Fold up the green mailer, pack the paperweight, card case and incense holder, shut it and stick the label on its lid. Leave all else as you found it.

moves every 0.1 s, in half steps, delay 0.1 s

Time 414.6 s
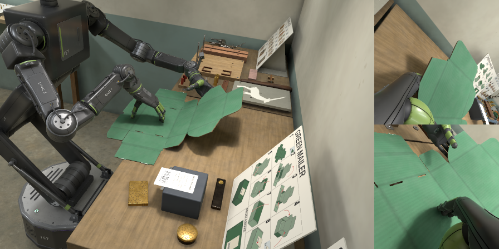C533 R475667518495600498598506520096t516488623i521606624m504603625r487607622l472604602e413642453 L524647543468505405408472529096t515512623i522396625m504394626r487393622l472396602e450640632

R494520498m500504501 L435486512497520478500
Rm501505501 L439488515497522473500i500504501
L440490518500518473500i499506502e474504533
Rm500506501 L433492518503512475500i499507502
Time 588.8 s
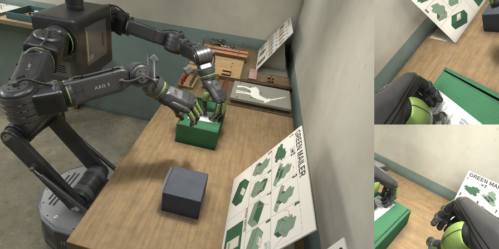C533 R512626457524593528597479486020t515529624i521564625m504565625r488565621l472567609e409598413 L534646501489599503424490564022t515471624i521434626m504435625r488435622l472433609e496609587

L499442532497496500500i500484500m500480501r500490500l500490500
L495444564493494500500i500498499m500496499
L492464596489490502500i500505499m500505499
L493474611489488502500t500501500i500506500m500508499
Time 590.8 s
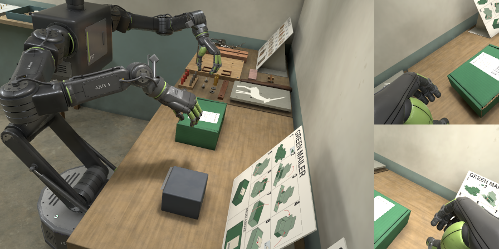C533 R512626457524593528597479486020t515529624i521564625m504565625r488565621l472567609e409598412 L531627562488597477411500545040t515480624i521426626m504425625r488425622l472423609e480607646

hold
hold
hold
hold
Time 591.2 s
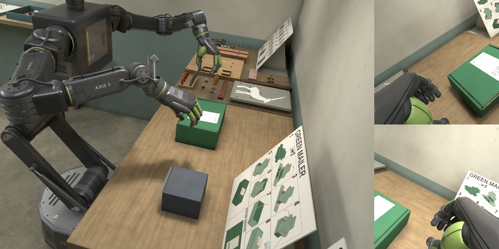C533 R512626457524593528597479486020t515529624i521564625m504565625r488565621l472567609e409598412 L531627562488597477411500545040t515480624i521426626m504425625r488425622l472423609e480607646

hold
hold
hold
hold
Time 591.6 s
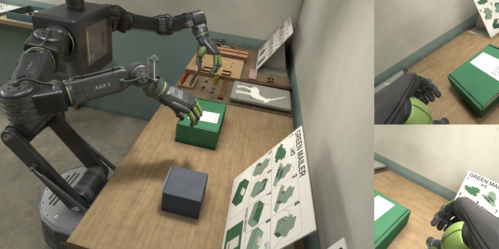C533 R512626457524593528597479486020t515529624i521564625m504565625r488565621l472567609e409598412 L531627562488597477411500545040t515480624i521426626m504425625r488425622l472423609e480607646

done
